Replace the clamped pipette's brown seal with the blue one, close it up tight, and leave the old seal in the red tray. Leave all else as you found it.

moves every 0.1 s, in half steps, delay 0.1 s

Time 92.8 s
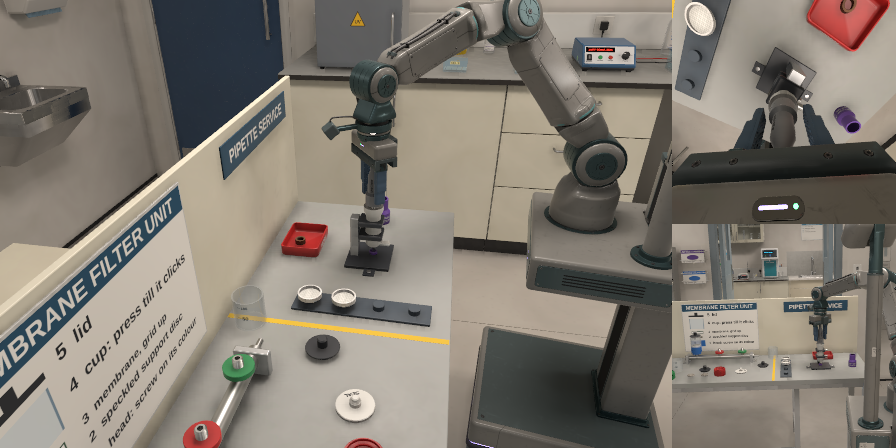C529 R518616481500600500462500593045e590539526

R501500502500500500490
R501500502500518500490
R501502502500550500490
R500502500500582500500
R500502500500604500500
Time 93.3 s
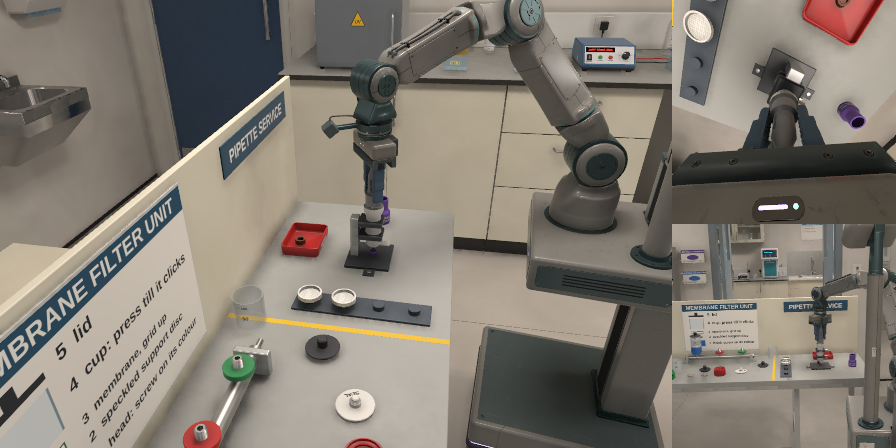C529 R518616481500600500475500597032e591538526

R500502500500616500500
R500502500500620500500
R500502500502620499500
R500502500502620499500
R500502500502620499500
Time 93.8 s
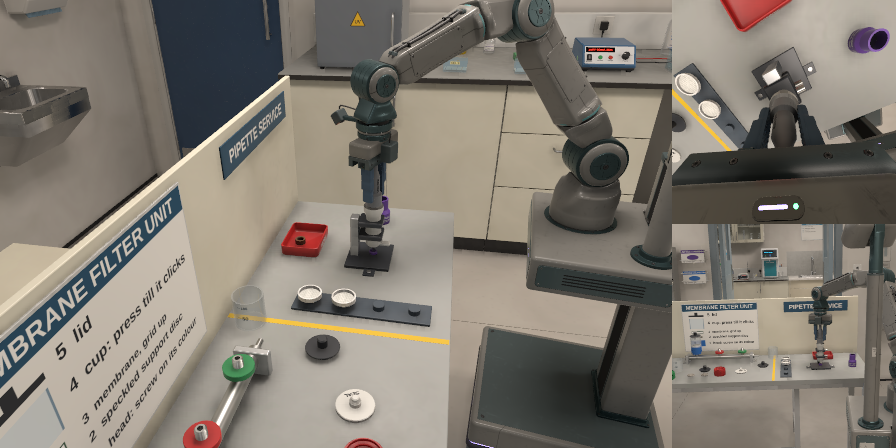C529 R518616481500600500566500575032e593537520

R500502500502620499500
R500502500502620499500
R500502500502620499500
R500502500502620499500
R500502500500620500500
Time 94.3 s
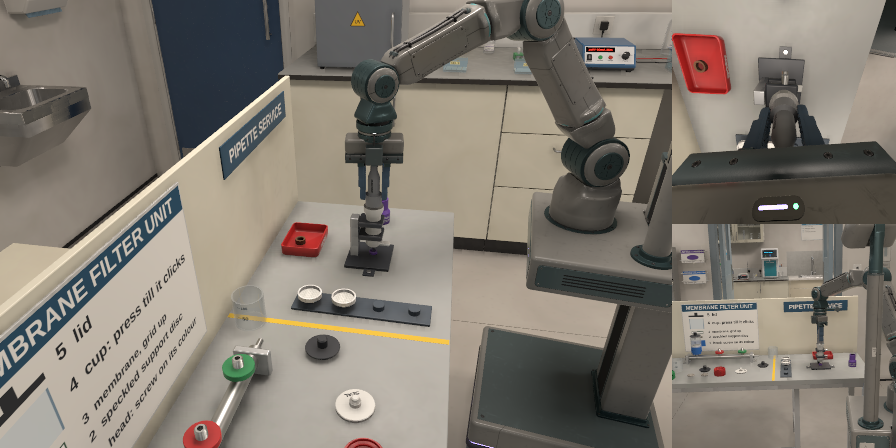C529 R518616481500600500598500482032e596535514

R498502501500622500500
R498502501500622500500
R498502501500620500500
R498502501500620500500e507500472
R498502501500620500500
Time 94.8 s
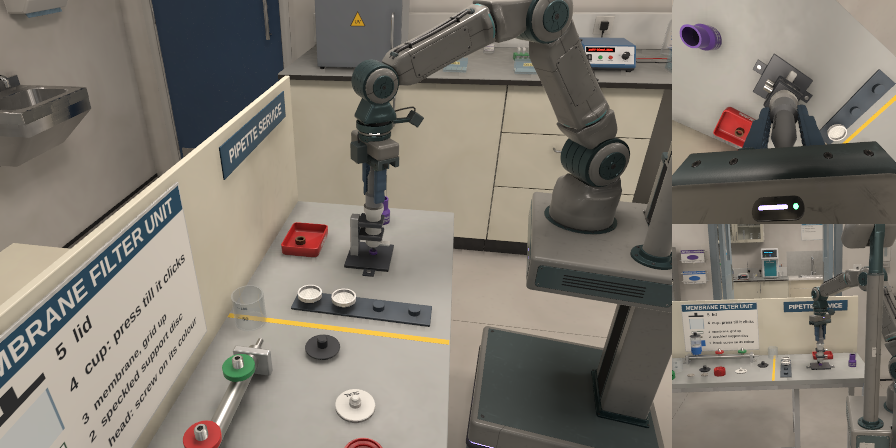C529 R518616481500600500543500410032e597535509

R498502501500620500500
R498502501500620500500
R498502501502622499500
R498502501500622500500
R499502503501620502500
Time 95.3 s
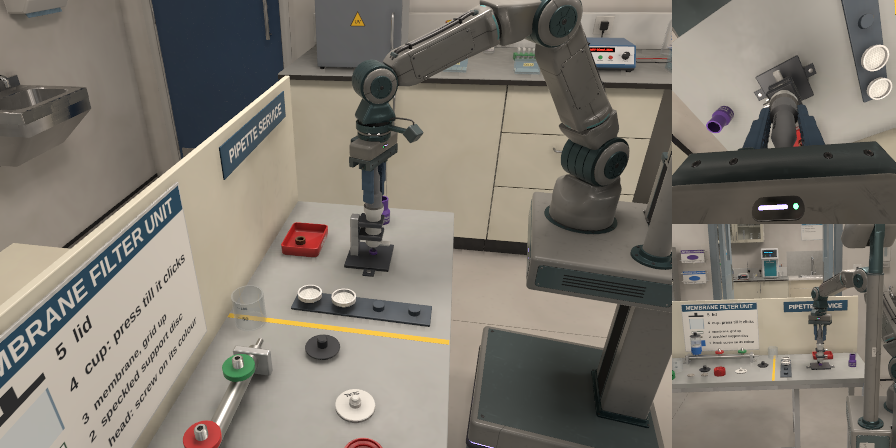C529 R518616481500600500444500417032e599535503

R501502502503620501500
R501502502502620499500
R501502502502620499500
R501502502502620499500
R501502502502622499500
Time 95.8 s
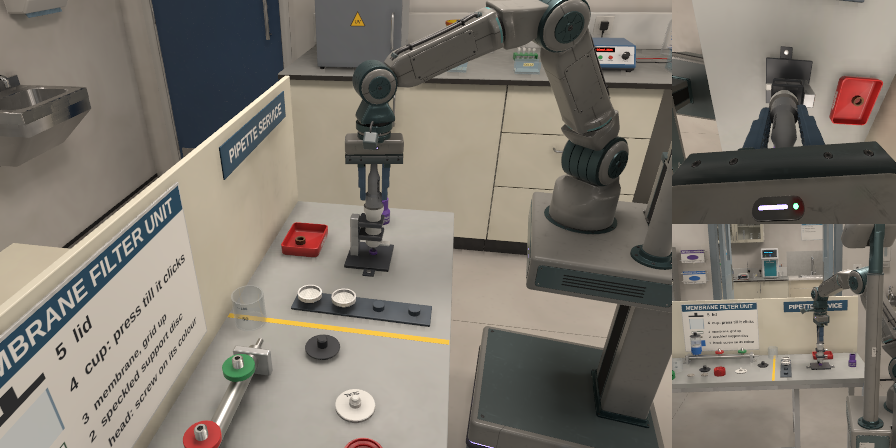C529 R518616481500600500401500516032e601536498

R501502502503622501500
R501502502503612501500
R501502502502598499500
R501502502502572499500
R501502502503538501500
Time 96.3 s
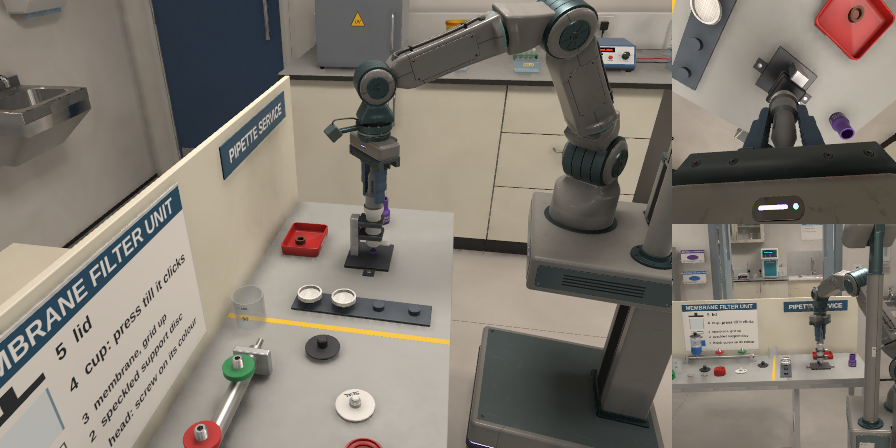C529 R518616481500600499459501591032e602537492

hold
hold
hold
R501502502502498499514
hold
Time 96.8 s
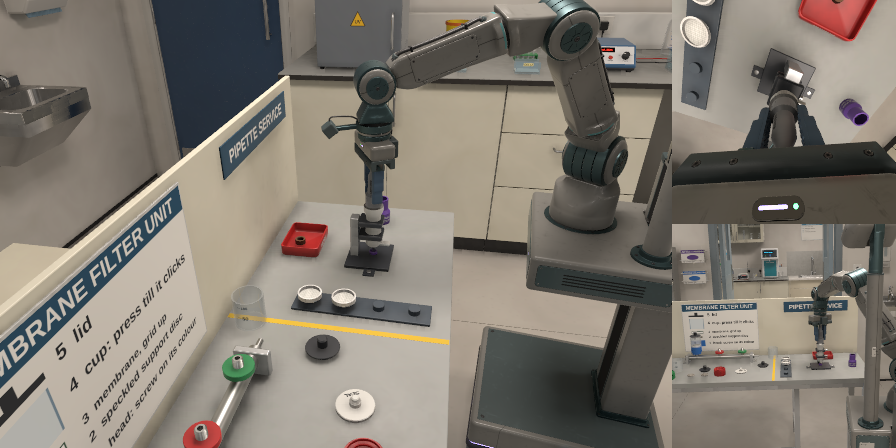C529 R518616481500600499475501597032e602538491

hold
hold
R500498500501482502500
R500498500500452500500
R500498500500420500500
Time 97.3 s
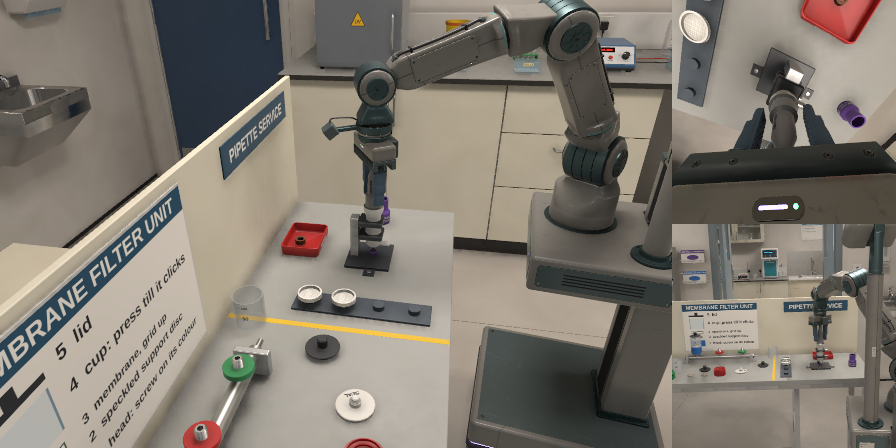C529 R518616481500600500471500596046e602538491

R498500501499396498500
R500500500497384499500
R500500500497380499500
R501500502500380500500
R500500500500380500500
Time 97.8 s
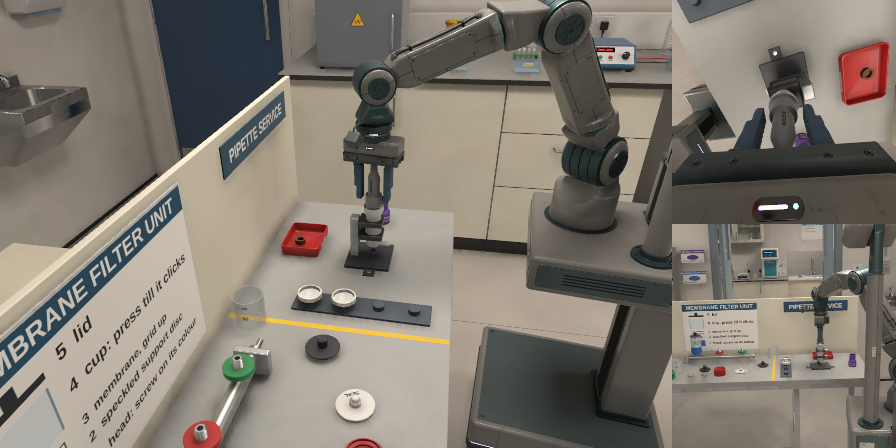C529 R518616481500600500405500530046e601536497

R500500500500380500500e495498516
R500500500499380498500
R500500500499380498500
R500498500499380498500
R501498502498380501500
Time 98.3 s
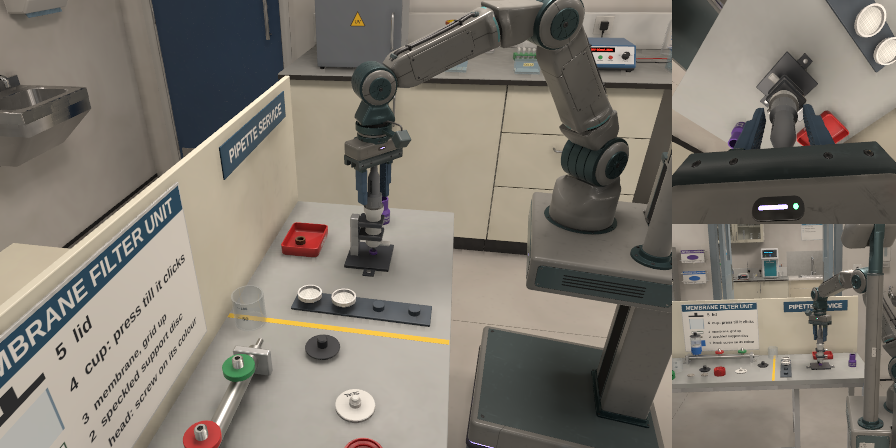C529 R518616481500600500425500433046e599536502

R502500499498380501500
R500502500500380500500
R500500500500378500500
R500500500499378498500
R500500500499380498500
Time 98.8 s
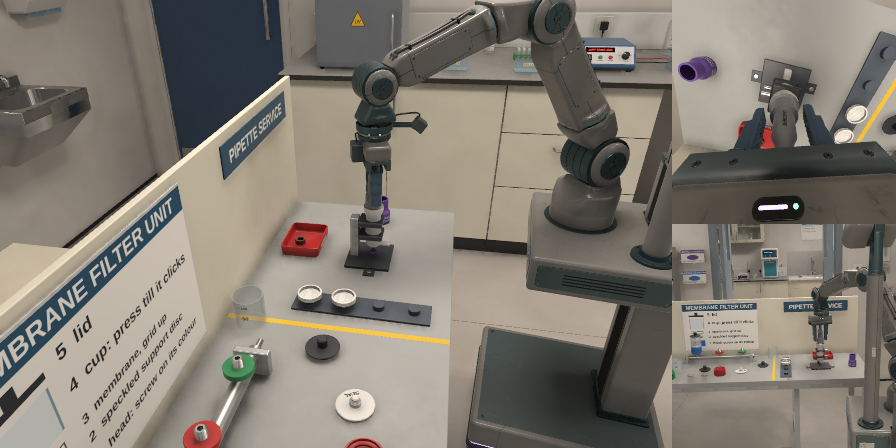C529 R518616481500600500520500402046e598535507

R500500500500380500500
R500500500500380500500
R501498502500380500500
R500500500500380500500
R500500500498380501500e495502516
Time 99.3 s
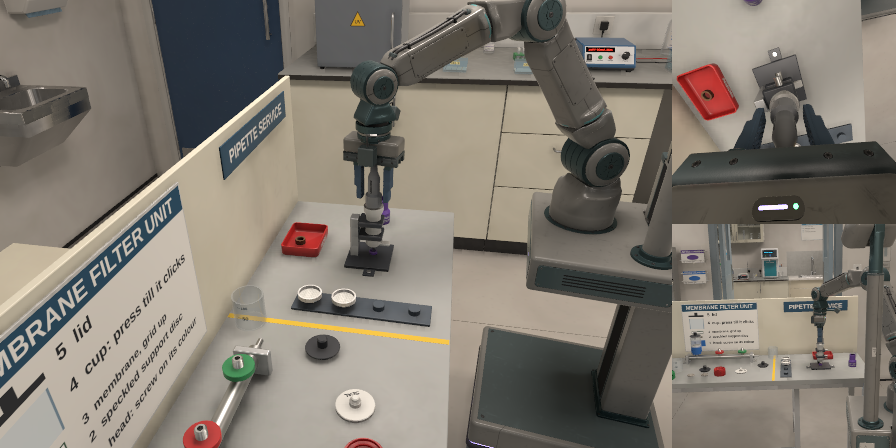C529 R518616481500600500595500468046e596536513

R500500500498380501500
R500500500500380500500
R500500500500380500500
R500498500500380500500
R501498502500380500500
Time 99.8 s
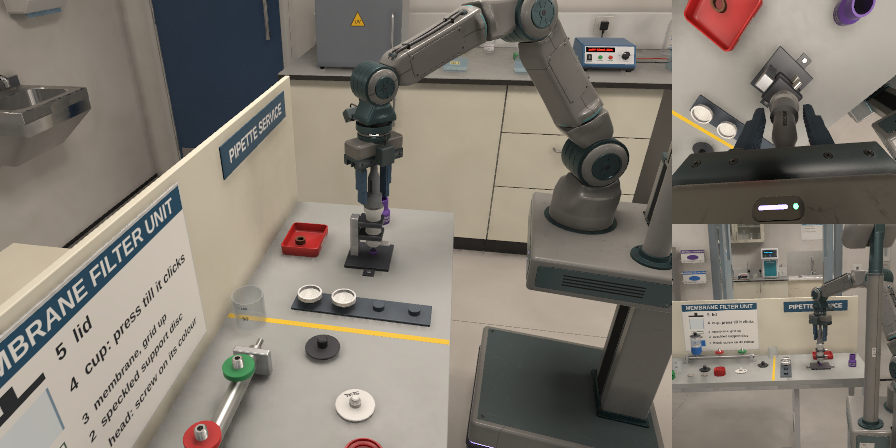C529 R518616481500600500576500565046e594536518

R501500502500380500500
R500500500500380500500
R500500500498386501500
R500500500498400501500
R501500502500428500500
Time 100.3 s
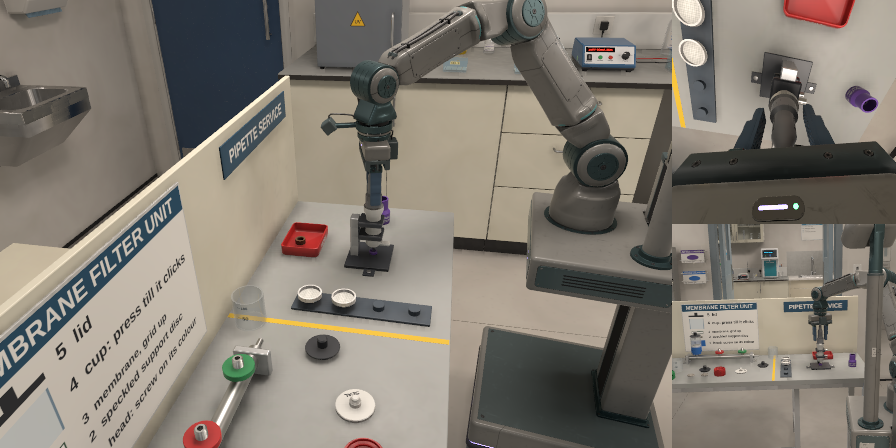C529 R518616481500600500485500599046e591538524

R500500500500464500500
R500498500500490500460
R500500500500500500460
R500500500500502500465
hold
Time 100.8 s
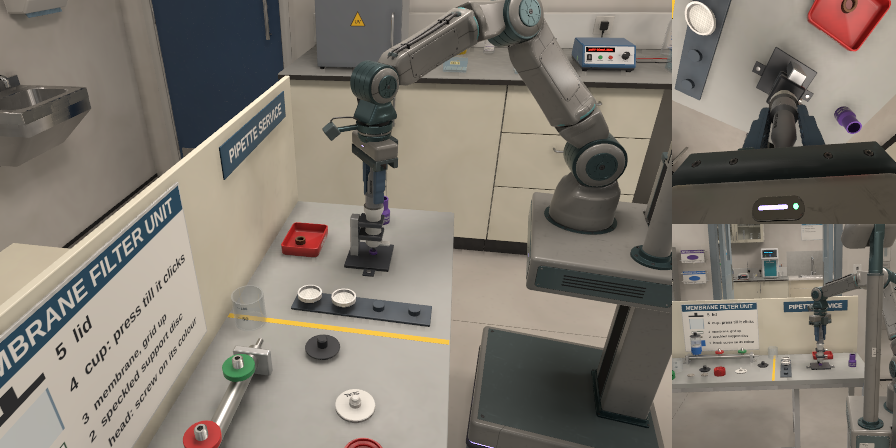C529 R518616481500600500462500593033e590539526

R500500500500518500500
R500500500500548500500
R500500500500580500500
R500500500500604500500
R500500500500616500500
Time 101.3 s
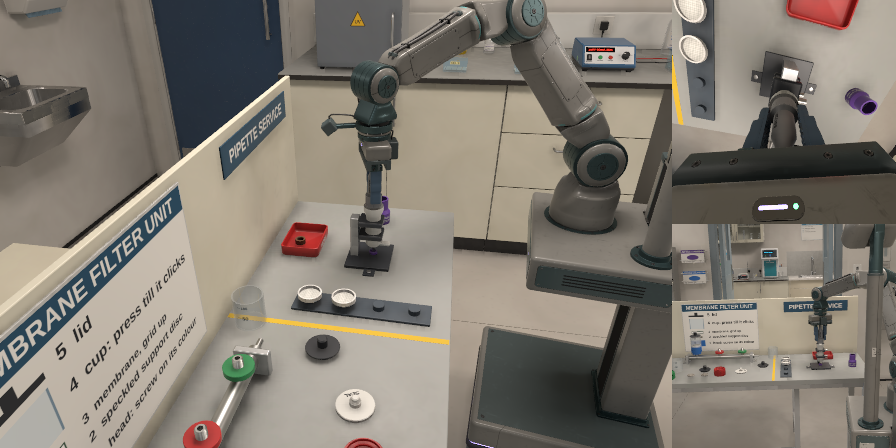C529 R518616481500600500500500600033e591538525

R500500500500620500500
R500500500500620500500
R501500502502620499500
R501502502502620499500
R501502502500620500500
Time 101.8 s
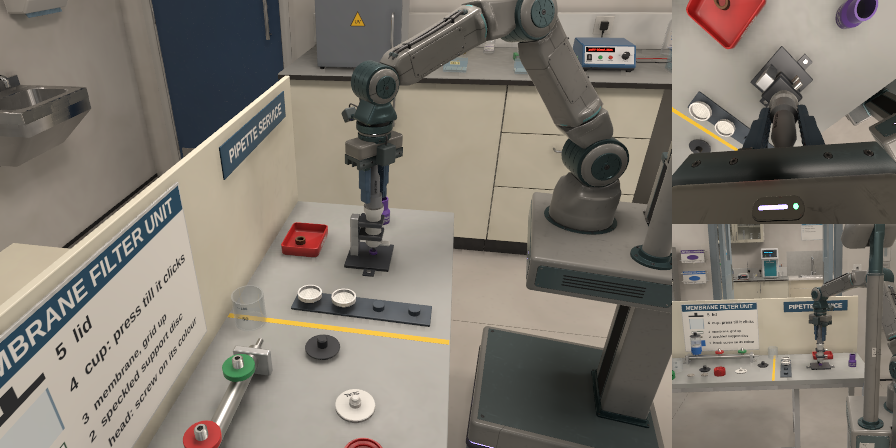C529 R518616481500600500586500551033e594536519

R501502502500620500500
R500502500501620497500
R500502500499622498500
R500502500500622500500
R500502500500620500500
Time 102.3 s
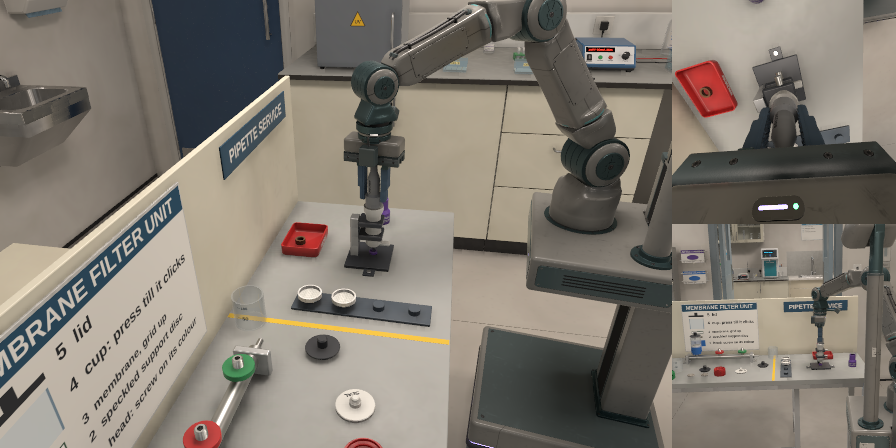C529 R518616481500600500588500452033e596536513

R500502500500620500500
R500502500500620500500
R501502502500620500500
R501502502500620500500e507500472
R501502502502620499500
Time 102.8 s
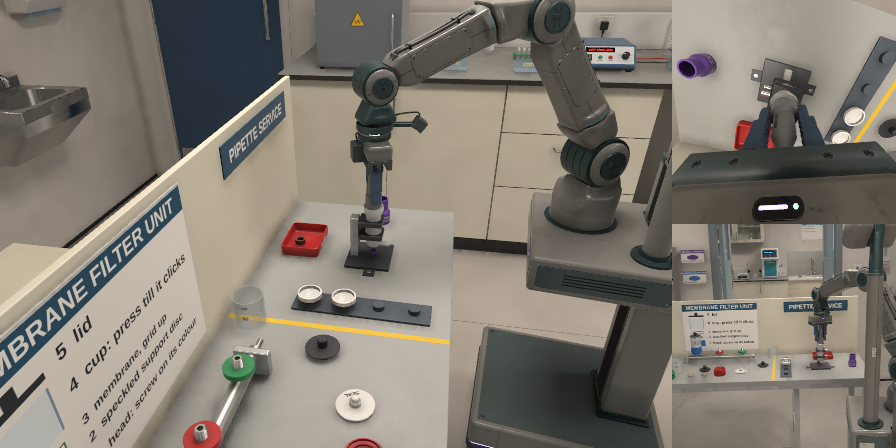C529 R518616481500600500503500400033e598535508

R501502502502620499500
R501502502500620500500
R501502502500622500500
R501502502502622499500
R501500502502620499500
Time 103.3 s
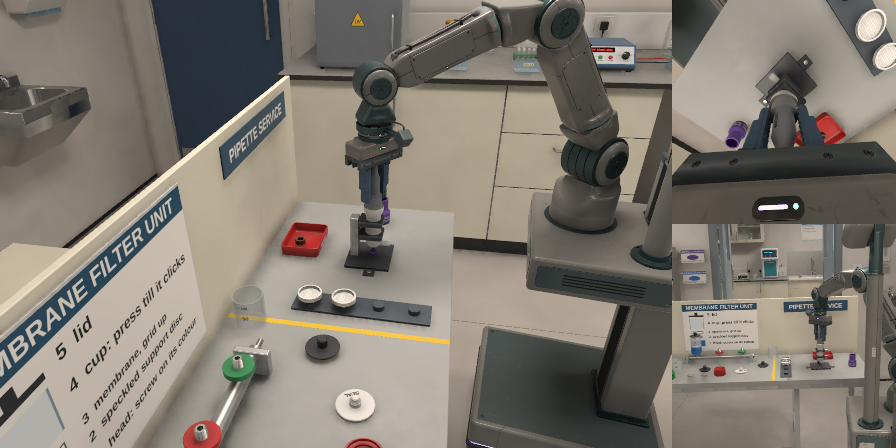C529 R518617481500600500421499438033e600535502

R501500502500620500500
R501500502502620499500
R501500502502620499500
R501500502502620499500
R501500502503620501500
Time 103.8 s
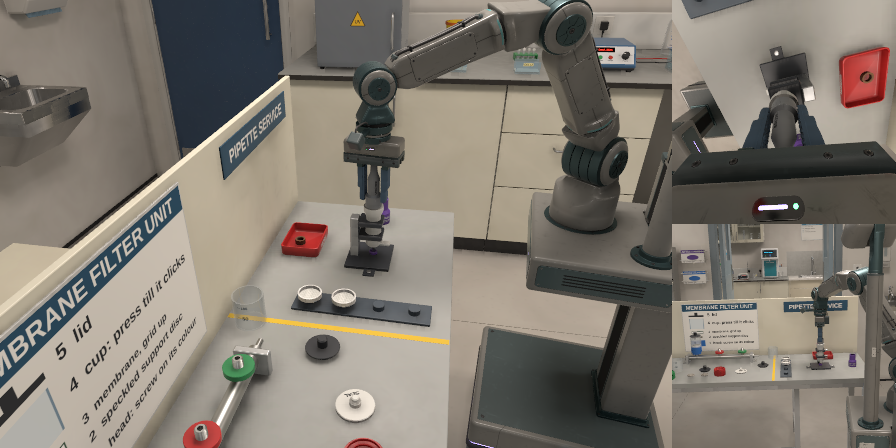C529 R518617481500600500411500546033e601536496

R501500502503614501500
R501500502500602500500
R501500502501574502500
R498500501501538502500
hold
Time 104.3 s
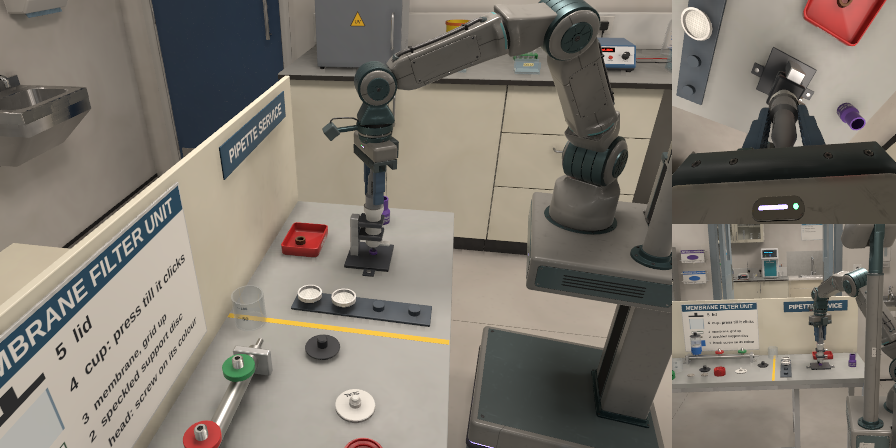C529 R518617481500600500471500596033e602538491

hold
R498500501500504500523
hold
hold
hold
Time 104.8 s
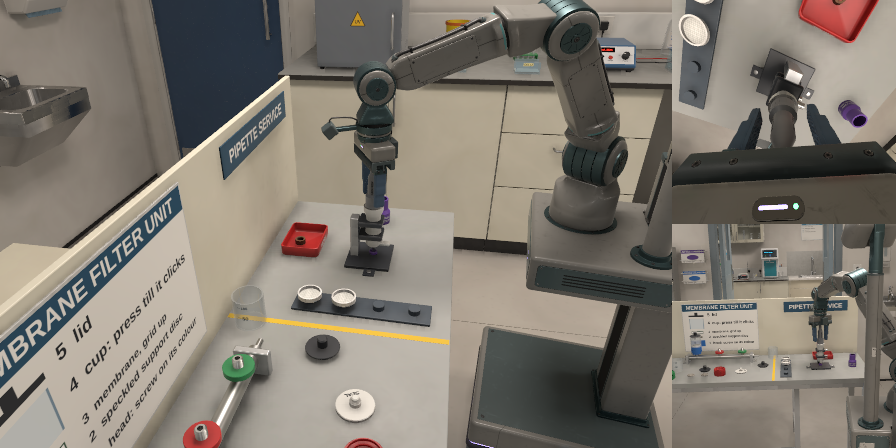C529 R517617481500600500473500596056e602538491

R502496499
R500482500
R500460500
R500436500
R501418502
